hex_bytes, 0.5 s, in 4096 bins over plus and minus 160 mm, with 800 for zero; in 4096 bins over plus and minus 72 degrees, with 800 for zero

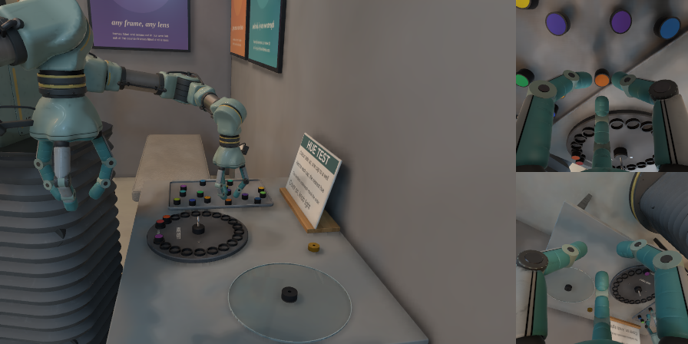R -266 237 544, 0 100 0, -21 0 98, 39, tips 0 -28 147, 24 14 147, -24 14 147. L -69 449 1085, 0 100 0, 100 0 0, 27, tips 0 21 147, 18 -11 146, -19 -11 146. Base. Camera 491, 1 33 94, 100 -5 0

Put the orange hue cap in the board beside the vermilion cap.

800800800800800800B898008008008008008008008008007FD7FF8DC800800800DF28007C07F37CF8217FE82781C801800800800
